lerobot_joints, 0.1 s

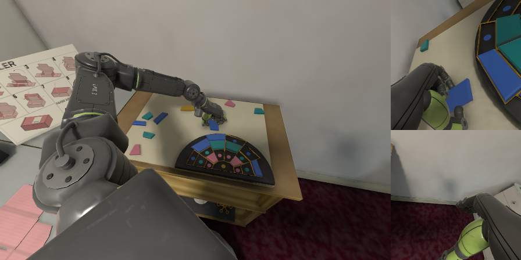R joints 77 42 -47 107 -123 103 -133, 520 -205 257, 0 0 -100, 100 0 0, 96, tips 15 -12 123, 21 106 124, 4 106 125, -13 107 122, -28 104 102. L joints 96 70 -121 97 103 -29 -21, 485 335 10, 0 0 -100, -79 61 0, 21, tips 17 -21 106, 17 -70 107, 6 -43 73, -10 -40 65, -21 -39 59. Torso joints 310. Base. Head 44 49. Camera 78 56 536, 47 46 -75, 70 -72 0
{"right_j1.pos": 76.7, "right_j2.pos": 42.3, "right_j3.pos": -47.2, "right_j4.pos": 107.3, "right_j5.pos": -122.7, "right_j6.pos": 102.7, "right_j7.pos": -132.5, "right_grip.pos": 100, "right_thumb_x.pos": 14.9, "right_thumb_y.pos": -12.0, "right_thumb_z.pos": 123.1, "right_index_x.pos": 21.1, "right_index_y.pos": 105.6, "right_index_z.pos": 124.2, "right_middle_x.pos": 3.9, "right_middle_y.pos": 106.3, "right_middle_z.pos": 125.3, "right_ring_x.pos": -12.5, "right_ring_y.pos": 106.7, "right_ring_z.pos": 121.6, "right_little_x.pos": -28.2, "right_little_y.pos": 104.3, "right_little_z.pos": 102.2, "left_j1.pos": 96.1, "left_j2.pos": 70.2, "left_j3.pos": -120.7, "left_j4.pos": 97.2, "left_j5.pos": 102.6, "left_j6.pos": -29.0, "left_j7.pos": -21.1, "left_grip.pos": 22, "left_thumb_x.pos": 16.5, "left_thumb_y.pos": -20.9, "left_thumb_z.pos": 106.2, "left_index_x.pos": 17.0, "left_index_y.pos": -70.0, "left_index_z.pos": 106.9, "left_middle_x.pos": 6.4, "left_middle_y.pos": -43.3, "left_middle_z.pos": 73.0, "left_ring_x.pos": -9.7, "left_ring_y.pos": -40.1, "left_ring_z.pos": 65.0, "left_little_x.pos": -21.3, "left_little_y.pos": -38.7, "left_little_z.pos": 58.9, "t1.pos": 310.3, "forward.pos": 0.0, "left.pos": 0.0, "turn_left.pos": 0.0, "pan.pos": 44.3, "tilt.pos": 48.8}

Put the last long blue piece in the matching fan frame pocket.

{"right_j1.pos": 76.7, "right_j2.pos": 42.3, "right_j3.pos": -47.2, "right_j4.pos": 107.3, "right_j5.pos": -122.7, "right_j6.pos": 102.7, "right_j7.pos": -132.5, "right_grip.pos": 100, "right_thumb_x.pos": 14.9, "right_thumb_y.pos": -12.0, "right_thumb_z.pos": 123.1, "right_index_x.pos": 21.1, "right_index_y.pos": 105.6, "right_index_z.pos": 124.3, "right_middle_x.pos": 3.9, "right_middle_y.pos": 106.3, "right_middle_z.pos": 125.3, "right_ring_x.pos": -12.6, "right_ring_y.pos": 106.7, "right_ring_z.pos": 121.6, "right_little_x.pos": -28.2, "right_little_y.pos": 104.3, "right_little_z.pos": 102.2, "left_j1.pos": 96.1, "left_j2.pos": 70.2, "left_j3.pos": -120.7, "left_j4.pos": 97.2, "left_j5.pos": 102.5, "left_j6.pos": -29.1, "left_j7.pos": -21.0, "left_grip.pos": 5, "left_thumb_x.pos": 16.5, "left_thumb_y.pos": -27.3, "left_thumb_z.pos": 104.7, "left_index_x.pos": 17.8, "left_index_y.pos": -64.0, "left_index_z.pos": 104.8, "left_middle_x.pos": 6.4, "left_middle_y.pos": -43.2, "left_middle_z.pos": 70.7, "left_ring_x.pos": -9.7, "left_ring_y.pos": -40.1, "left_ring_z.pos": 61.9, "left_little_x.pos": -20.3, "left_little_y.pos": -38.7, "left_little_z.pos": 56.5, "t1.pos": 310.4, "forward.pos": 0.0, "left.pos": -0.1, "turn_left.pos": 0.0, "pan.pos": 44.3, "tilt.pos": 48.8}
